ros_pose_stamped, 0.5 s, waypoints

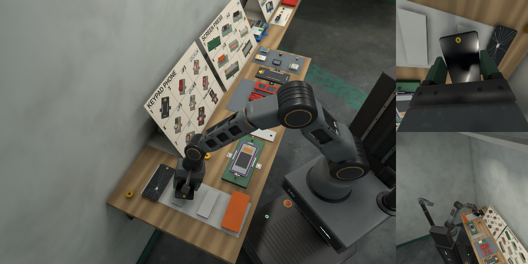R 505 -261 73, 31 4 -95, 82 -52 25, 69. Base. Camera 701 209 1035, -29 -54 -79, -86 50 -2
pose: {position: {x: 0.5052, y: -0.2607, z: 0.0728}, orientation: {x: 0.859, y: 0.488, z: 0.146, w: 0.062}}
gripper: {position: 0.0687}
base: {forward: 0.0000, left: 0.0000, turn_left: 0.000}

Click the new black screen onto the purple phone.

pose: {position: {x: 0.4140, y: -0.2859, z: 0.0892}, orientation: {x: 0.542, y: 0.827, z: -0.007, w: 0.149}}
gripper: {position: 0.0618}
base: {forward: 0.0001, left: 0.0000, turn_left: -0.001}
